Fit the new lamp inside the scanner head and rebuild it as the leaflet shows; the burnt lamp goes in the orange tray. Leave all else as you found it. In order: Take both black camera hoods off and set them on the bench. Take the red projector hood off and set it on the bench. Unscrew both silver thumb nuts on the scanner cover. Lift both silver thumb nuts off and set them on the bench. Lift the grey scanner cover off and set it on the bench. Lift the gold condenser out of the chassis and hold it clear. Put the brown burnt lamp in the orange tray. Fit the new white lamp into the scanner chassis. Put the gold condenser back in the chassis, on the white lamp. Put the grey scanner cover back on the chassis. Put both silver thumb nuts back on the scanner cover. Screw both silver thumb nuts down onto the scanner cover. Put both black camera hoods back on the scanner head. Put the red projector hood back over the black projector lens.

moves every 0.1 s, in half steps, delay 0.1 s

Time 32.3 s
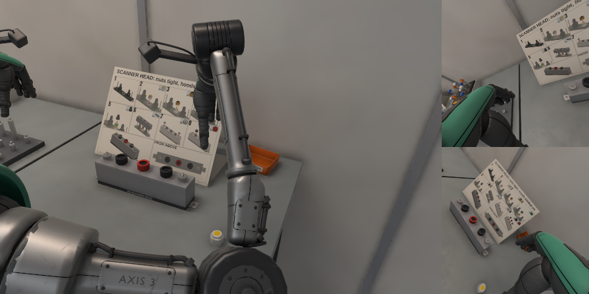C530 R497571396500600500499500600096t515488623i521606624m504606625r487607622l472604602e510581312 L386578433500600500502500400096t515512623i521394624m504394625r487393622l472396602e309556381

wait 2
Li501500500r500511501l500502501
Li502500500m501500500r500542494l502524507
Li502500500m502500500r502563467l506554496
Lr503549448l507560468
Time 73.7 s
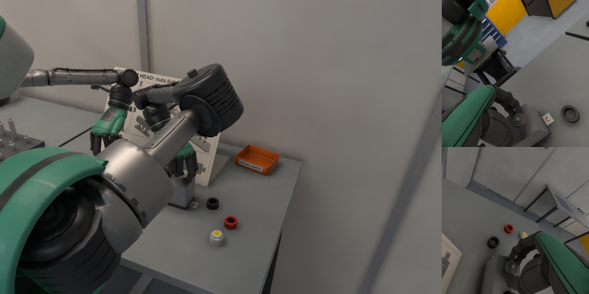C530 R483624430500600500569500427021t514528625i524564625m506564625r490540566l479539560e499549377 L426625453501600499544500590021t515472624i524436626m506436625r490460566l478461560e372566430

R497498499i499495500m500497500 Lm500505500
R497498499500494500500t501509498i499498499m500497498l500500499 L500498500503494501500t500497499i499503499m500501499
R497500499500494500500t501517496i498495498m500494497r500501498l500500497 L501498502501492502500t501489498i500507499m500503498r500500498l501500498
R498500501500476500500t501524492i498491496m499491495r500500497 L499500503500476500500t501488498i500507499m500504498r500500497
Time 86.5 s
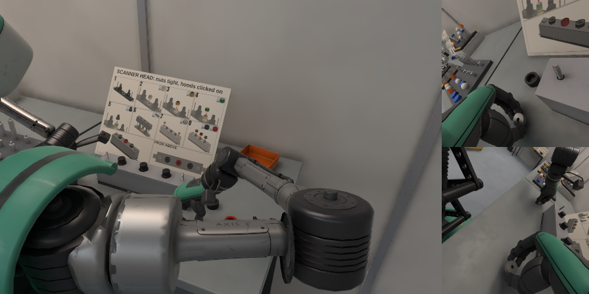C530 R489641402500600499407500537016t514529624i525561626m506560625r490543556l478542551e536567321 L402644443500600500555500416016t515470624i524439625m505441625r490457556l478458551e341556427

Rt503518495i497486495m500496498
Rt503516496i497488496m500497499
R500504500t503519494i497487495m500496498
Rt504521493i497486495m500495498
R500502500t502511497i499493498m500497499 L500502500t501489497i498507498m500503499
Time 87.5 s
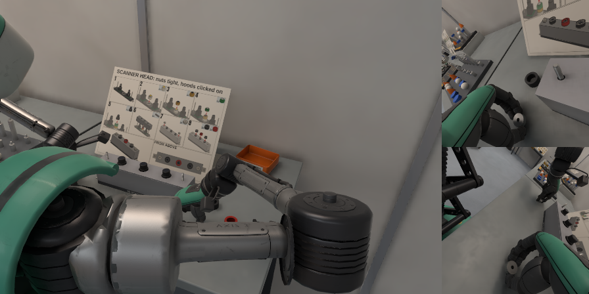C530 R489643402500600500407500538021t514526624i525563626m506561625r490543556l478542551e536568321 L402644443500600500555500416020t515473624i525436626m505439625r490457556l478458551e341557427

R500488500t501493500i500510500m500509500r500498503l501498502 L500488500t500508500i500491500m500489500r500502504l500501503
R500470500t501495500i500509500m500509500r500499503l500499503 L500470500t500507500
R500440506500510500500t501499500i499504499m500505500r500498506l501498505 L508446503500512500500t500503500i499497500m501495500r500502507l501502506
R498414516500526500500t501496500i499505499m500507500r500499505l500499504 L526424511500530500500t500505500i499495500m501494500
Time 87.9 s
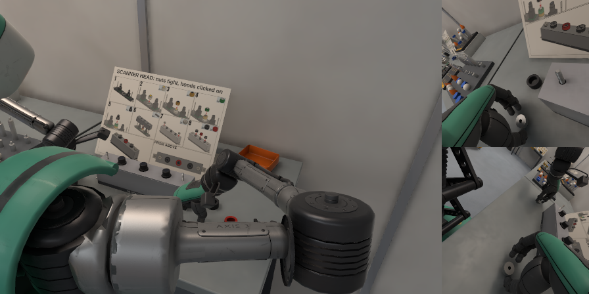C530 R489639402500600500407500538035t514521624i524572626m506570625r490542559l478541554e536568320 L403640444500600500554500416036t515479624i524428626m505429625r490459559l478460554e340556427

R495400530500546500500t500491500i499510500m500511500r500500504e500470478 L542414518500546500500t500510500i499490500m501490500r500500503l500500503e484458483
R491402542500564500500t500485500i500515500m500515500r500500502l500500502 L554416522500556500500t500515500i500485500m500485500r500500502l500500502e485458484
R492422551500578500500t500487500i500513500m500513500r500500502 L562424525502562499500t500512500i500487500m500487500r500500502l500500502e488464486
R491452549500586500500l501500502 L562436527501566497500
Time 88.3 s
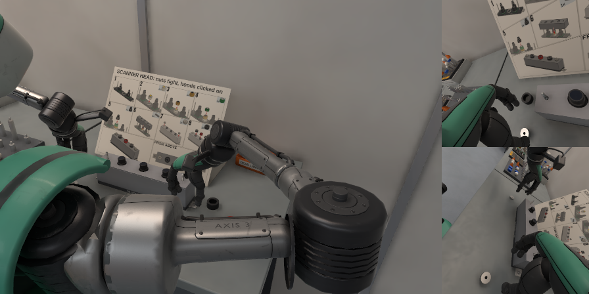C530 R488618410500600500432500573063t515508624i524586625m506586625r490541564l478540558e536561317 L413622448500600500518500402064t515493624i524414626m506414625r490459565l478461559e336547423

R491476549500588500500r500500502 L560452526499568498500r500500501
R489484554502588499500 L552472522499572498500
R487490559502590499500e488462572 L542498518501568497500e481508495
R487496559502592499500 L527530513501544497500
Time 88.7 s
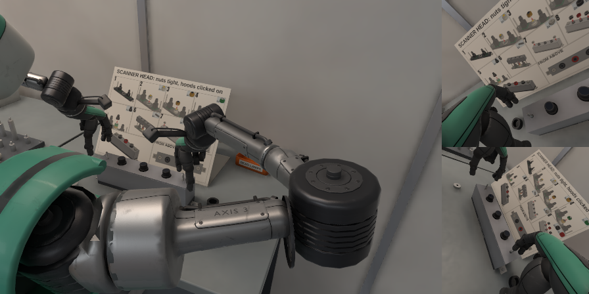C530 R486615420499600499487501599070t515504624i524589625m506589625r490541566l479540559e535556325 L424616452499600500470499405070t515496624i524411626m506411625r490459566l478461559e333546422

R489508554501590497500 L516554509
R494534543501568497500 L507560501
R496556532501542497500 L502550499t500496500i500502500m500503500
R498560516500520500500e487514542 L500538500t500494500i500503500m500505500
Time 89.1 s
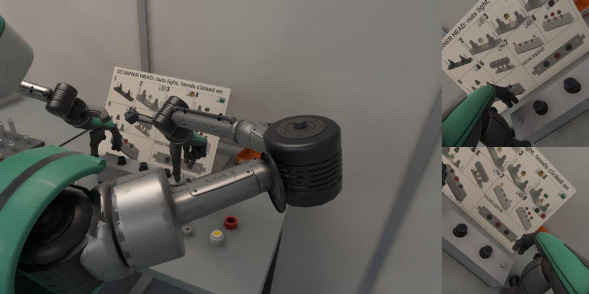C530 R485618429500600500532500595070t515504624i524589625m506589625r490541566l479540559e531553339 L426625453500600500463500407070t515496624i524411626m506411625r490459566l478461559e335550424

R497548503t500504500i500496500m500497500e495510519 L499530498i500503500m500505500
R499538498t500505500i500494500m500495500 L499516498t500495500i500504500m500505500
R499532498t500505500m500495500 L499508498t500496500i500504500m500505500
R500518500t500505500i500495500m500495500 Lt500496500i500504500m500501500
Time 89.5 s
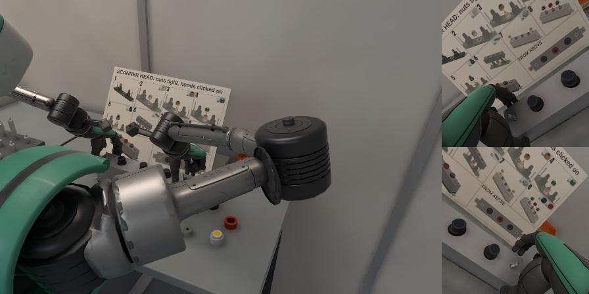C530 R484629430500600500538500593061t515509624i524584625m506585625r490541566l479540559e529556346 L426630453500600500463500407057t515489624i524416626m506417626r490459566l478461559e336552425

R500506500t500504500i500495500m500495500 Lt500501500i500504500m500499500
Rt500504500i500495500m500495500 Li500504500
Rt500499500i500501500m500499500 Lt500494500i500502500m500504500
Rt500511499i500495500m500496499r500500499l500500499 Lt501482498i499507499m500510498r500500498l501500498
Rt501523497i499490499m500491498r500500497l500500497 Lt502472495i499513498m500514497r500500497
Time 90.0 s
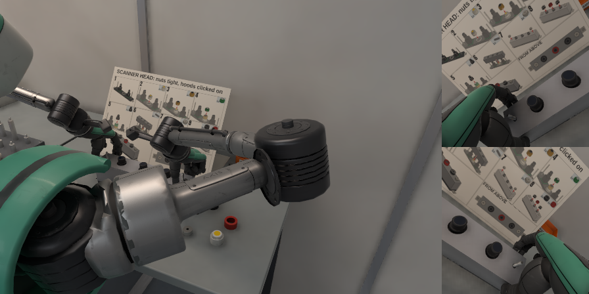C530 R484630430500600500538500593056t515510624i524581625m506581625r490541566l479540559e529557346 L426630453500600500463500407055t515488624i524418626m506418626r490459565l478461559e336552425

Rt502530494i499485498m500487497 Lt502471494i499514498m499514496r500500497l501500497
Rr500500497l501500497 Lt502470494i499516498m499516497r500500497
Rt502529494i499483498m499485497r500500497 Lr500500497l500500498
Rl501501498 Lr500500497l500500498
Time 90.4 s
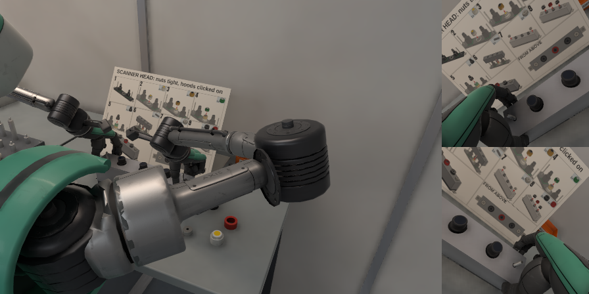C530 R484630430500600500538500593052t515513624i524581625m507581625r490541563l479540556e529557346 L426630453500600500463500407052t515486624i523419625m506419625r490459562l479461556e336552425

Rt502529494r500500497l500501498 L500498500m500515496r500500497l500500498
hold
Rr500501497l500500498 Lt502470493i499515498r500499497l500499498
hold
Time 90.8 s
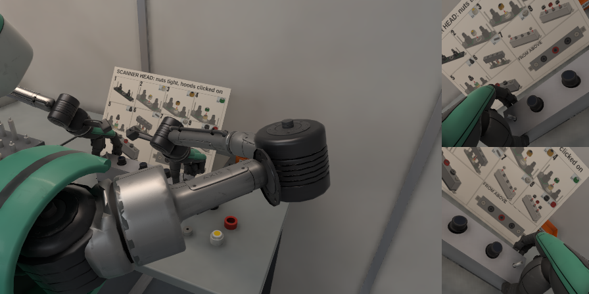C530 R484630430500600500537500593052t515513624i524580626m506580625r490541560l479541554e529557346 L426630453500600500463500407052t515487624i524420625m506420625r490460559l479461554e336552425

Rr500501498l500501498
Lr499499499l500499499
R500492500 L502490499
R500480500r499501499 L501478497
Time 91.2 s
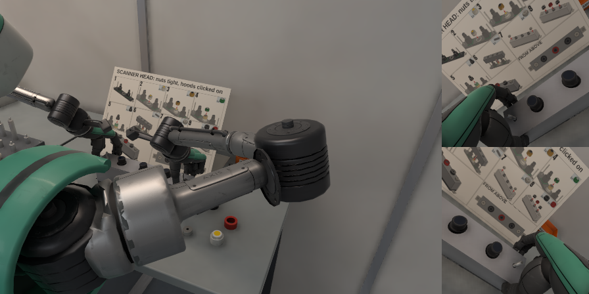C530 R484630430500600500537500593052t515513624i524580626m506580625r490542557l478541551e529557346 L426630453500600500463500407052t515487624i524419625m507420625r490458557l478459552e336552425

R500468500 L501468497
R499464498 L499466498
R500448500 L499450498
R500424500e497468488 L499424498e488468486
